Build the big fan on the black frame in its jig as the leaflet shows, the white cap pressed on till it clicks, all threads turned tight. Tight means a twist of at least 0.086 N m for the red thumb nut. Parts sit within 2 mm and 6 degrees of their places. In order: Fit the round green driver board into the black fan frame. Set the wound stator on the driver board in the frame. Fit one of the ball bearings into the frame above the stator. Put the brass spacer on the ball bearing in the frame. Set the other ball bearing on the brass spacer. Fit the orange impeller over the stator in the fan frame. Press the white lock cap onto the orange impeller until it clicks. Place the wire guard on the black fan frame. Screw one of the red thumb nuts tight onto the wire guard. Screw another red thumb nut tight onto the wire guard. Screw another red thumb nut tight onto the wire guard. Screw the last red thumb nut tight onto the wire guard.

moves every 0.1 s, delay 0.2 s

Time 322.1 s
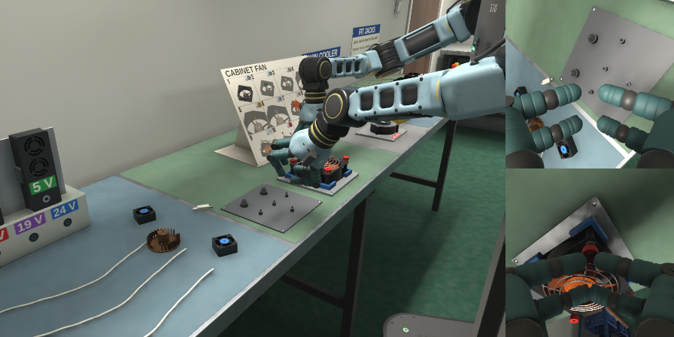C523 R544601518504599486595500532006t519490608i519511609m481505608r481494608e604546571 L517591453455579542585552494014t519515608i519485609m481485609r481515609e588521374

R493502501500548500500
R490500502500565500500
R490500504500572501500
R491500507500574501500
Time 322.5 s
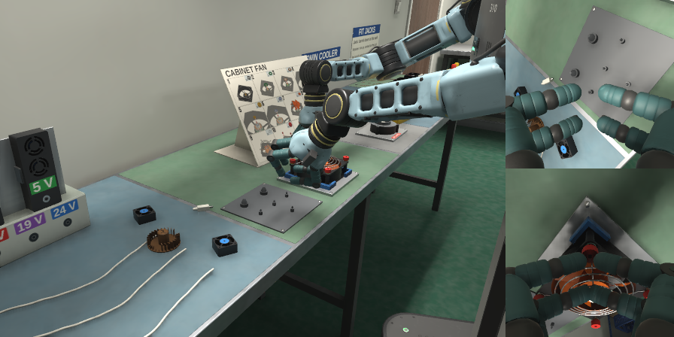C523 R542602518500599486600500497006t519490609i519511609m481505608r481494608e605548571 L518591453455579542585552494014t519515608i519485609m481485609r481515609e588521374

R492500509500575501500
R494500511500575500500
R497500512500575500500
R500500513500574500500
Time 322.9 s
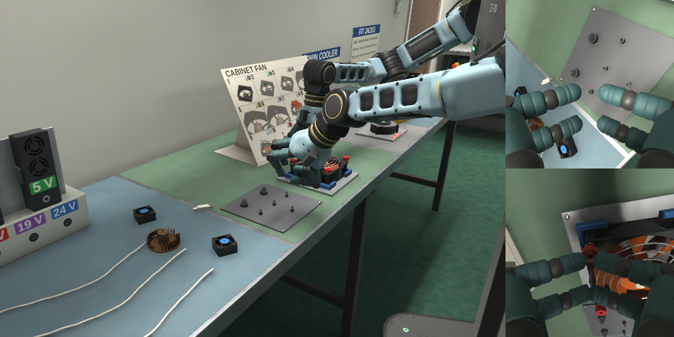C523 R538602520489599492561501421006t519490609i519511609m481505608r481494608e607552569 L517591453455579542585552494014t519515608i519485609m481485609r481515609e588521374

R502500513500574501500
R505500513500574501500
R507500512501574501500
R510500510500574500500
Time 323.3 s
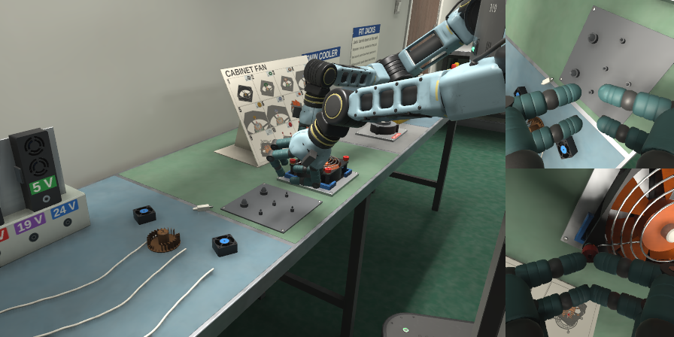C523 R537602524486599504477500403006t519490609i519511609m481505608r481494608e608556565 L517591453455579542585552494014t519515608i519485609m481485609r481515609e588521374

R512500508500575500500
R513500506500575500500
R514499503501574500500
R514499500501574500500
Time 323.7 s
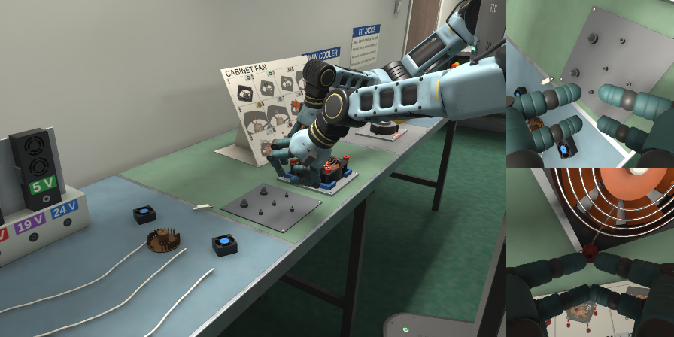C523 R540602528494599513410500457006t519490609i519511609m481505608r481494608e610560559 L517591453455579542585552494014t519515608i519485609m481485609r481515609e588521374

R513500498500574500500
R512500495500574500500
R511500493500574500500e500502484
R509500491501574500500e498499495
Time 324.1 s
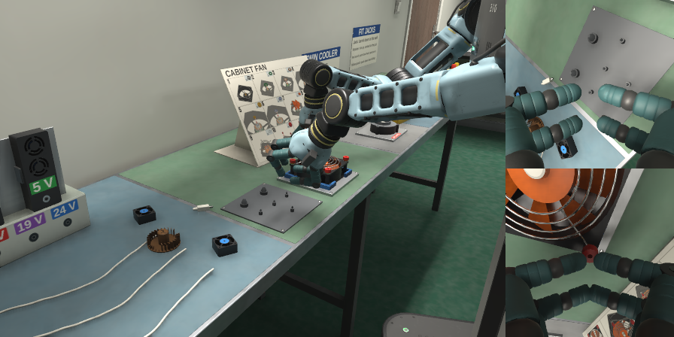C523 R545602528507599512410501544006t519490609i519511609m481505608r481494608e611563550 L517591453455579542585552494014t519515608i519485609m481485609r481515609e588521374

R507500490501574500500e498499498
R503499489500574500500e501501491
R501500489500570500500e504504483
R500500492500550500500e504503485
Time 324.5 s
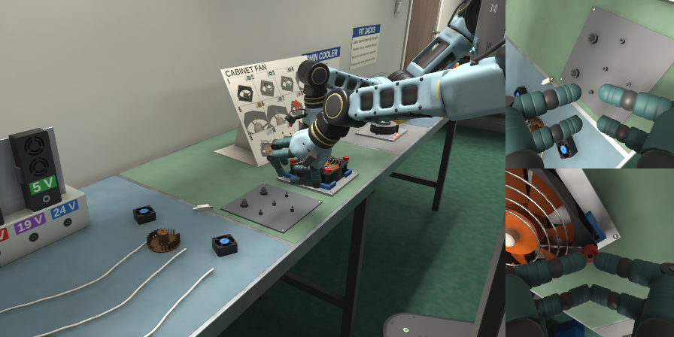C523 R548602524514599503477500597006t519490609i519511609m481505608r481494608e611564546 L518591453455579542585552494014t519515608i519485609m481485609r481515609e588522374

hold
hold
hold
hold
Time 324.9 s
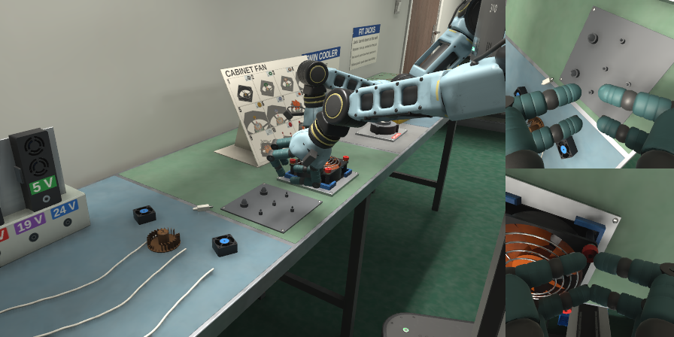C523 R547602521514599495531500595006t519490609i519511609m481505608r481494608e613565541 L517591453455579542585552494014t519515608i519485609m481485609r481515609e588522374

Rt500504497i500492494m500495496r500505496
R501499501500499500500t500501499i500497498m500498499r500502499
R501499501501498500500t500499500i500501500m500501500r500499500
R501499502500494501500t500497500i500504500m500503500r500497500
R501499505500474501500t500495500i500505500m500505499r500495499
R502500509500451500500t500497500i500503500m500507500r500493500
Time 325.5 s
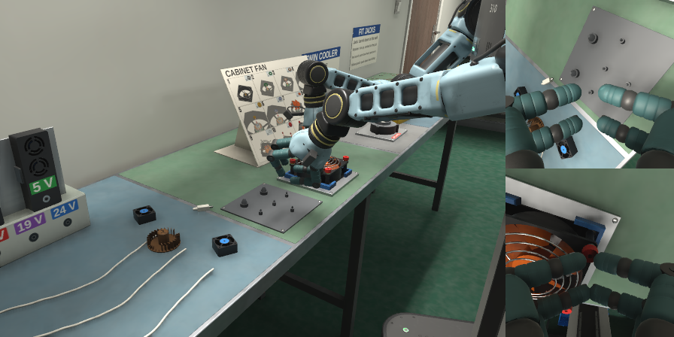C523 R547602521514599496530499595006t519489609i519512609m481507608r481493608e613565541 L517591453455579542585552494014t519515608i519485609m481485609r481515609e588522374

R501500511500435500500t500498500
R499500512500429499500m500504501r500496501
R497499511500427499500
R494499511500427499500
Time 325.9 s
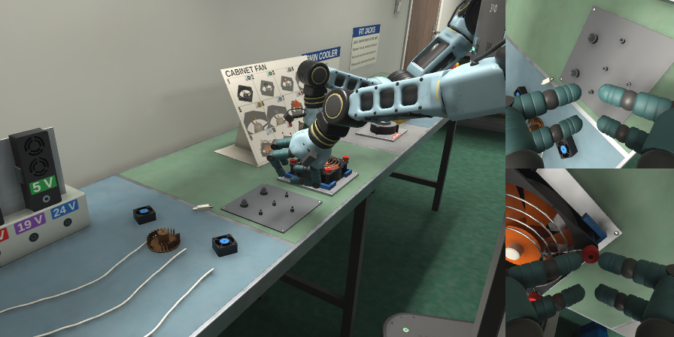C523 R547602524513599504474499597014t519485609i519515609m481513608r481487608e611564546 L517591453455579542585552494014t519515608i519485609m481485609r481515609e588522374

R493499508499427500500
R491500507499427500500e494488526
R490500504499427500500m500501500
R490500502500427499500
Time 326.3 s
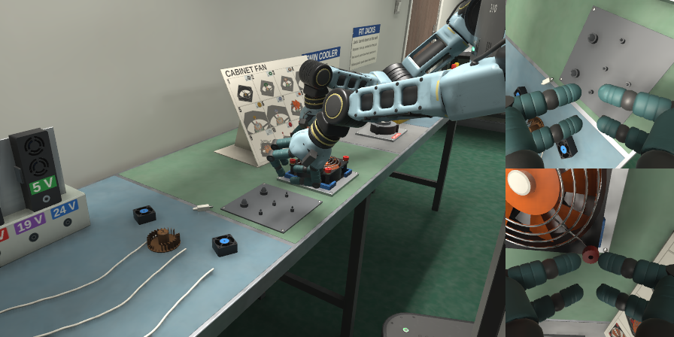C523 R545602527506599513409500541014t519485609i519515609m481514609r481486609e609560554 L517591453455579542585552494014t519515608i519485609m481485609r481515609e588522374

R491499499500427499500
R491499496500427499500
R492499494499427500500
R493499492499427500500
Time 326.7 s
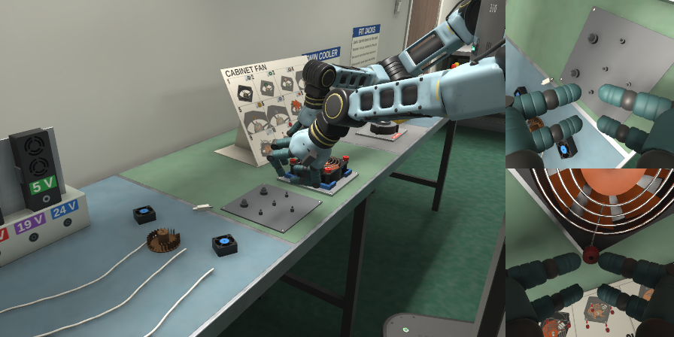C523 R540602528494599513410500456014t519485609i519515609m481515609r481486609e607556562 L517591453455579542585552494014t519515608i519485609m481485609r481515609e588522374

R496500491499427500500
R498499490500426500500
R501500489500426500500
R503499490500426500500
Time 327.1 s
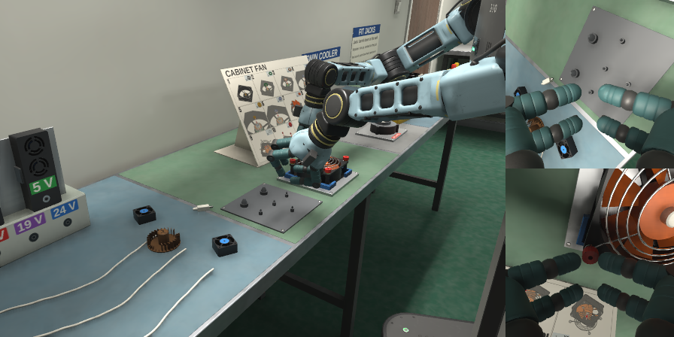C523 R538602524486599504477500403014t519485609i519515609m481515609r481486609e607552568 L518591453455579542585552494014t519515608i519485609m481485609r481515609e588522374

R506500491499427499500
R507499492499427499500
R509499493499427499500
R511499495500427500500
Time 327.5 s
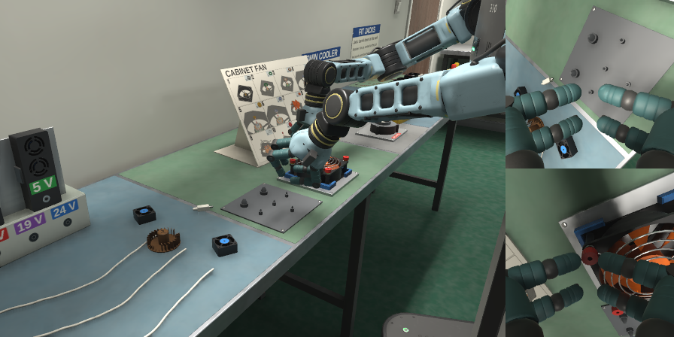C523 R539603520489599492561500420014t519485609i519515609m481515609r481486609e606549571 L517591453455579542585552494014t519515608i519485609m481485609r481515609e588522374

R512499497500427500500
R512499499499430500500
R509499500499451500500
R505500501499474500500
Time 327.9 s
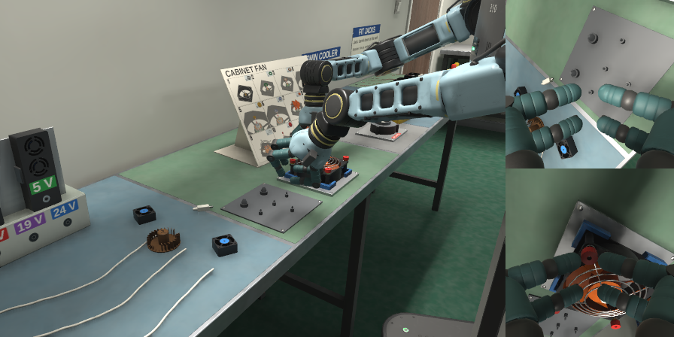C523 R542603518498599487599500485014t519485609i519515609m481515609r481486609e603545572 L517591453455579542585552494014t519515608i519485609m481485609r481515609e588522374

hold
hold
hold
R502499501500500500500t500505500i500495500m500495500r500505500
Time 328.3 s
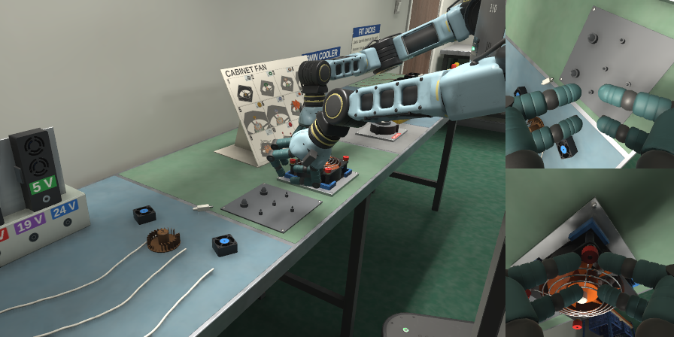C523 R544603518504599487596500529014t519485609i519515609m481515609r481486609e602543572 L517591453455579542585552494014t519515608i519485609m481485609r481515609e588522374

R502499501500499500500
R502499501500498500500t500505500
Rt500499500i500495500m500495500r500505500
R502500501500498500500t500499500i500500501m500495500r500505500
R501500500500502500500m500495500
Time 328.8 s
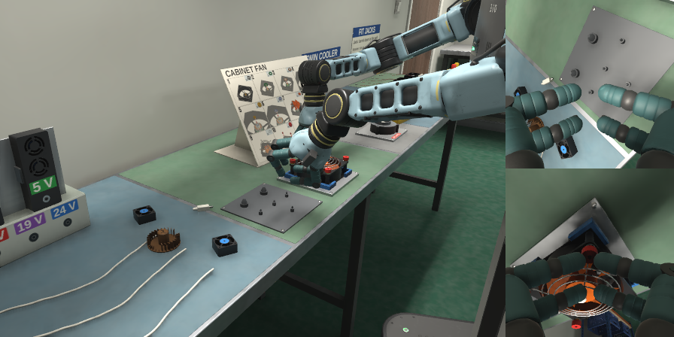C523 R544602518504599487596500530006t519489609i519511609m481511609r481490609e602543572 L517591453455579542585552494014t519515608i519485609m481485609r481515609e588522374

R497500500500523500500i500499500m500499500r500499500
R493500500500548500500t500503498i500495497m500497497r500503497
R491500502500565501500t500505497i500492495m500494495r500506495
R490500504500572501500t500507496i500490493m500492494r500509494e505507501
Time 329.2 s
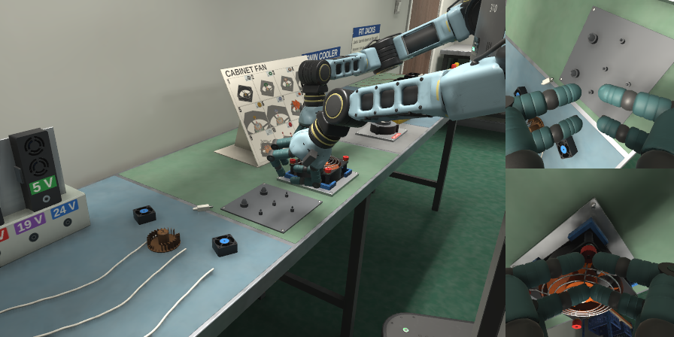C523 R544602518504599487597499524006t519488609i519510609m481507609r481493609e602543572 L518591453455579542585552494014t519515608i519485609m481485609r481515609e588522374

R491500506500574501500
R492500509500574500500
R494500511500574500500
R496500512500574500500
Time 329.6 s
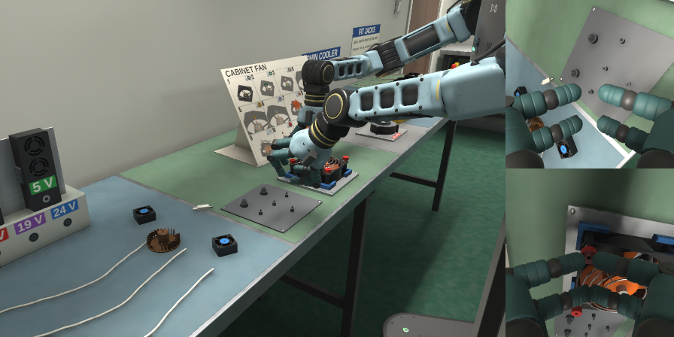C523 R540602519494599488590500456006t519489609i519510609m481506608r481495608e604546572 L518591453455579542585552494014t519515608i519485609m481485609r481515609e588522374

R499500512500575501500
R501500513500575501500
R504500512500574501500
R507500512500574500500
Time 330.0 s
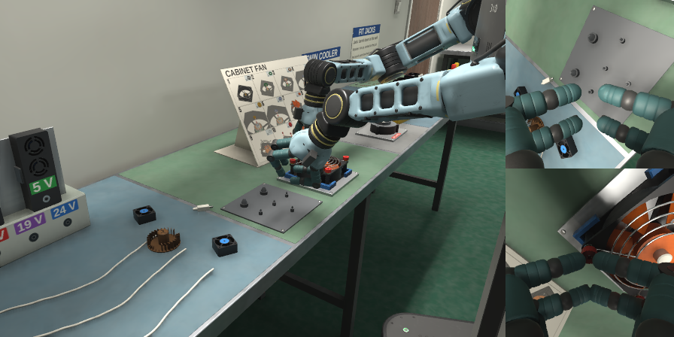C523 R538602522487599499511500401006t519489609i519510609m481506608r481495608e606550570 L517591453455579542585552494014t519515608i519485609m481485609r481515609e588522374

R509500510500574500500
R511500508501574500500
R513500506501574500500
R514500504501574500500
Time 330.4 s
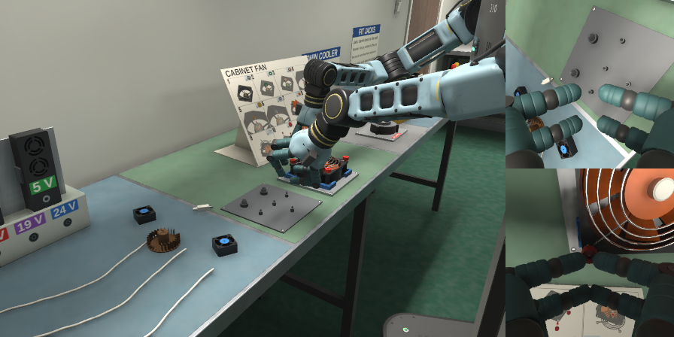C523 R539602526490599510429500429006t519489609i519511610m481506608r481495608e607554565 L517591453455579542585552494014t519515608i519485609m481485609r481515609e588522374

R514500501500574500500
R514500498500574500500
R513500496500574500500e503509478
R511500493500574500500e504508478
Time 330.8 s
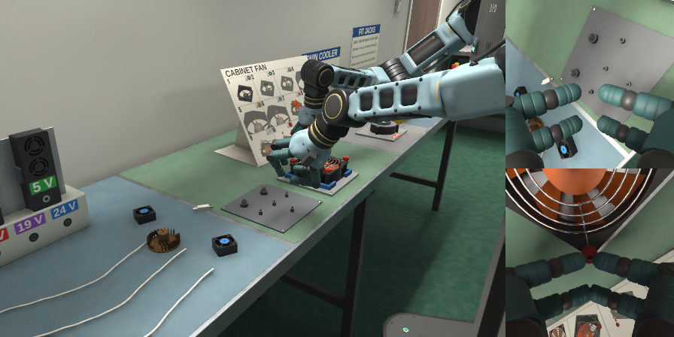C523 R543602528502599514401500511006t519489609i519511610m481506608r481495608e608558558 L517591453455579542585552494014t519515608i519485609m481485609r481515609e588522374

R509500491501574500500
R507500490500574500500
R504500489500574500500
R502500489500574500500
